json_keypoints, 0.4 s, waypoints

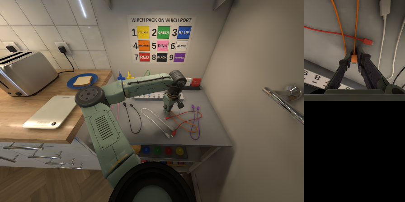R 663 -100 23, 7 5 -100, -56 83 0, 16. Base. Head 1 45. Camera 238 1 528, 71 1 -70, 1 -100 0
{"arm": {"points": [654.6, -105.5, 142.9, 673.4, -114.6, 23.4, 653.2, -85.0, 23.3]}, "base": [0.0, 0.0, 0.000], "head": [0.010, 0.777]}

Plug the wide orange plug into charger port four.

{"arm": {"points": [643.5, -99.8, 188.9, 670.5, -103.8, 71.7, 665.4, -84.4, 71.5]}, "base": [0.0, 0.1, 0.000], "head": [0.008, 0.778]}
